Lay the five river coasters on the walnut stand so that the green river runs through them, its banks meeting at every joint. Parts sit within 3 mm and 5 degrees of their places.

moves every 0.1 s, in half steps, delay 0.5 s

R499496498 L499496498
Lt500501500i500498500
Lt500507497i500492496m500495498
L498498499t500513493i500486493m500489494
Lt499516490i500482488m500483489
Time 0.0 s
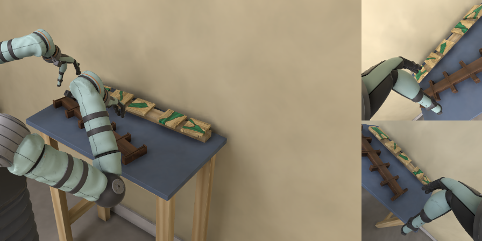C536 R451708531499600500555500583081t513490603i518589604m503590605e460709456 L405711598500600500445500417081t513510603i518411604m503411605e320687577

Lt499514489i500486489
Lt499509492i500491492m500491493
Li500494493m500494495
Li500497497
Lt501501499m500498498
B503498496
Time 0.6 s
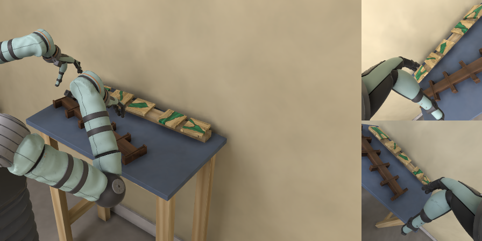C536 R451708531500600500555500583081t513490603i518589604m503590605e460709456 L405711599500600500445500416081t512522597i518399599m503400600e320687577

B509494485
B518489471
R508502502 B526483458
B534478447
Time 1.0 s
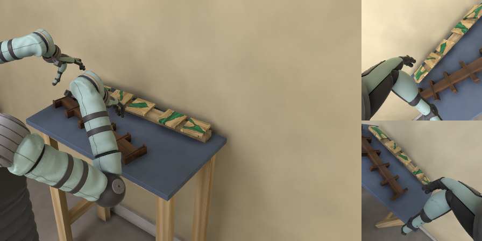C536 R451708531500600500555500583081t513490603i518589604m503590605e460709456 L405711599500600500445500416081t512531590i518389590m503390592e320687577

B539474438
B543471431
B544470428
B543470429
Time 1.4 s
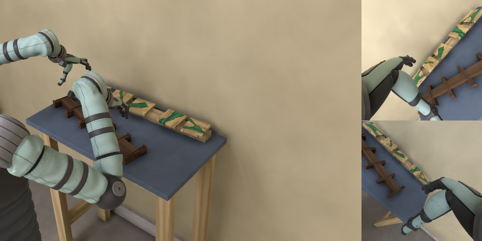C536 R456707528500600500559500581081t513490603i518589604m503590605e463709454 L413711598501600500441500419081t512531589i518390590m503389591e329687580

B541471432
B538474439
B533479448
B526484459
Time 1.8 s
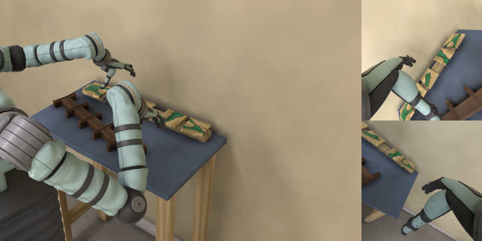C536 R490708513499600500575501567081t513490603i518589604m503590605e480709436 L463711590500600500425500433081t512531589i518390590m503389591e381687591

B517489472
B508494486
hold
hold
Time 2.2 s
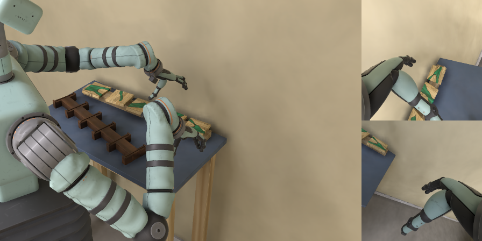C536 R513708493499600500585501552081t513490603i518589604m503590605e489709422 L500711574500600500415500448081t512531589i518390590m503389591e413687591

hold
hold
hold
hold
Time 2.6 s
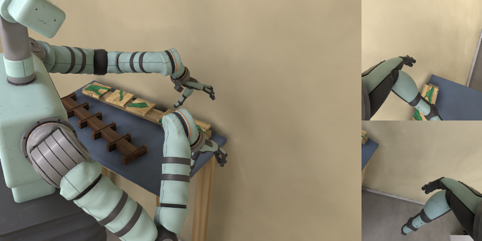C536 R524708482499600500590501544081t513490603i518589604m503590605e493709414 L519711564500600500410500456081t512531589i518390590m503389591e433687589

hold
hold
hold
L489502509500498500500
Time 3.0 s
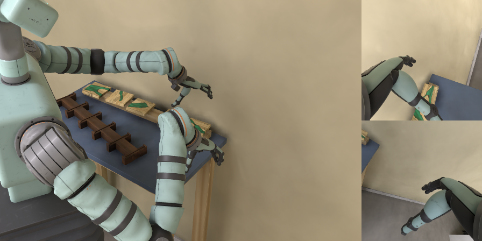C536 R522708483500600500590500544081t513490603i518589604m503590605e493709414 L517711564500600500410500456081t512531589i518390590m503389591e433687589

L482510520499494502500
L472518532499490502500
L463526544497488503500
L450534559497484503500
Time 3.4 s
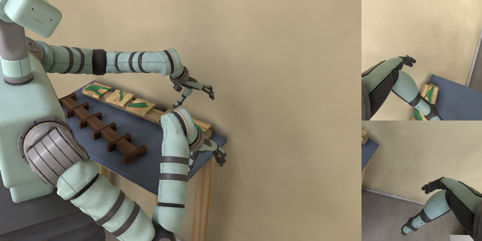C536 R524708482499600500590501544081t513490603i518589604m503590605e493709414 L518711564500600500410500456081t512531589i518390590m503389591e433687589

L439540568497480503500
L435544575496480505500
L435546577496478505500
L435548577496478505500
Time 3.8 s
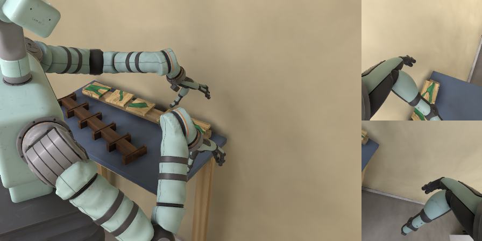C536 R523708482499600500590500544081t513490603i518589604m503590605e493709414 L514714568499600500412499452081t512531589i518390590m503389591e430689591

L435546577496478505500
L435546577496478505500
L435546577496478505500
L435548577496478505500
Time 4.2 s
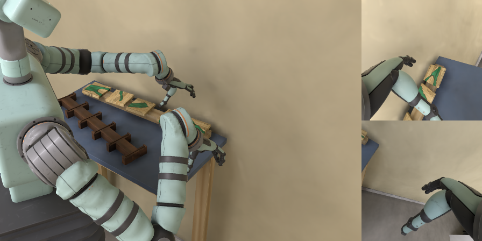C536 R523708483499600500590500544081t513490603i518589604m503590605e493709414 L502723583496600496420495441081t512531589i518390590m503389591e416692597

L437546578497478503500
L437546576497478503500
L440542573497480503500
L449536563497482503500
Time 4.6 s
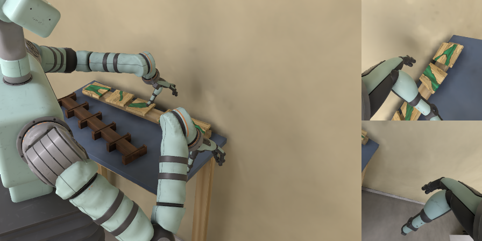C536 R523708483499600500590500544081t513490603i518589604m503590605e493709414 L488734600494599492431490428081t512531589i518390590m503389591e401694602

L459530549498486501500
L475528528499492502500
L490524507
L496512499
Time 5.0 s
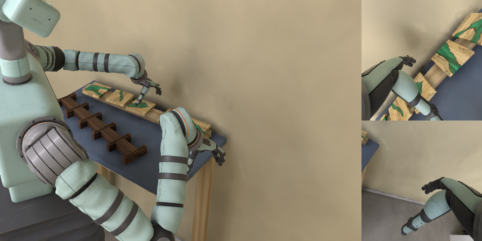C536 R523708483499600500590500544081t513490603i518589604m503590605e493709414 L474745617493599488445486418081t512531589i518390590m503389591e389694603

hold
hold
hold
hold
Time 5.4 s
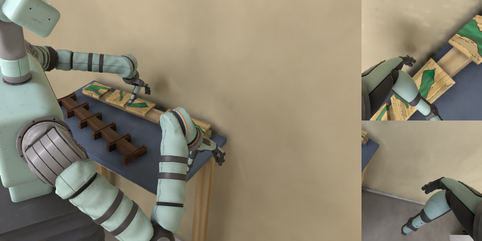C536 R523708483500600500590500544081t513490603i518589604m503590605e493709414 L465753628492598484454483413081t512531589i518390590m503389591e384694603

hold
L499494496
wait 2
L499508496
L499520496
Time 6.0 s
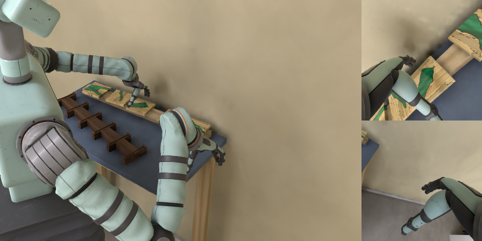C536 R523708483500600500590500544081t513490603i518589604m503590605e493709414 L465755629492599485454483413081t512531589i518390590m503389591e384695603

L499524496
L499522496
L499516498
L501510498
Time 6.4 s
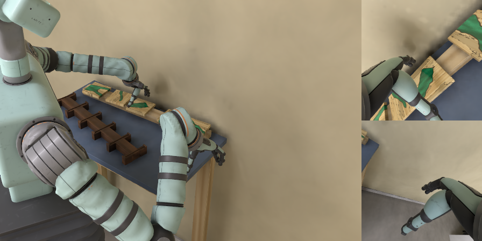C536 R523708483500600500590500544081t513490603i518589604m503590605e493709414 L465755628492599485454483413081t512531589i518390590m503389591e384695603

hold
L499498498
hold
hold
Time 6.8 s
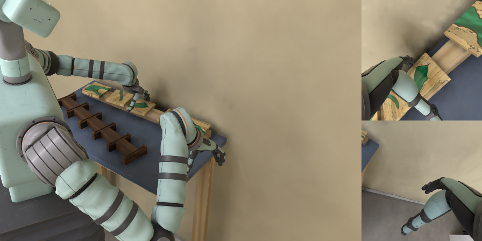C536 R523708483499600500590500544081t513490603i518589604m503590605e493709414 L465761628492598485454483413081t512531589i518390590m503389591e385698601

Lt502498503
Lt502494506
Lt503490508
Lt502494505
Lt500489507
Lt498489506
Lt496488505
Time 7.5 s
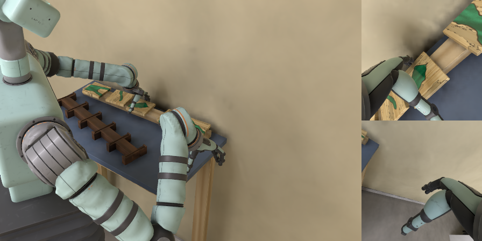C536 R523708483500600500590500544081t513490603i518589604m503590605e493709414 L465762628492599485454483413081t513530591i518390590m503389591e385698601

Lt494487504
Lt495487504
Lt499487503
Lt500487503
